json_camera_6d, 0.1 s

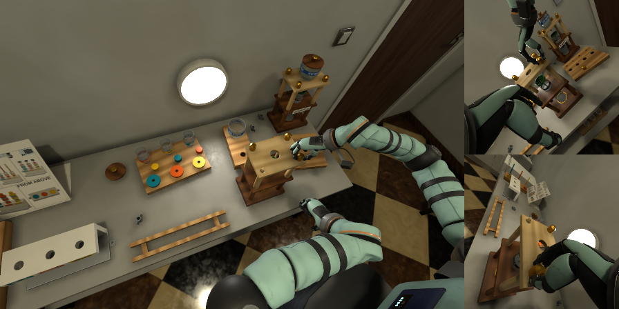R 232 9 741, -7 49 87, -94 -32 10, 16, tips 12 24 104, 21 51 105, 5 53 104. L 225 182 643, -7 49 87, 36 83 -44, 40, tips 12 -3 105, 12 -75 105, 6 -36 62. Base. Camera 965, 7 -49 -87
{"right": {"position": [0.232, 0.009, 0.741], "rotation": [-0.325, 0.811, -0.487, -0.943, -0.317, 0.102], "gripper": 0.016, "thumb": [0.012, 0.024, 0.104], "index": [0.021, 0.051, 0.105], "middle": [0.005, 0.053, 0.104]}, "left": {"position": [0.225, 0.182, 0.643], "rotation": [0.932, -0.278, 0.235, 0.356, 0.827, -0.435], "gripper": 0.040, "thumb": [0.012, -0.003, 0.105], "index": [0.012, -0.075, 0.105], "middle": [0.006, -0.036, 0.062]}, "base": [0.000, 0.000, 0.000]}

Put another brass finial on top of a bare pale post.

{"right": {"position": [0.232, 0.009, 0.743], "rotation": [-0.325, 0.811, -0.487, -0.943, -0.317, 0.102], "gripper": 0.001, "thumb": [0.012, 0.027, 0.104], "index": [0.020, 0.049, 0.105], "middle": [0.005, 0.053, 0.104]}, "left": {"position": [0.225, 0.182, 0.643], "rotation": [0.932, -0.278, 0.235, 0.356, 0.827, -0.435], "gripper": 0.040, "thumb": [0.012, -0.003, 0.105], "index": [0.012, -0.075, 0.105], "middle": [0.006, -0.036, 0.062]}, "base": [0.000, 0.000, 0.000]}
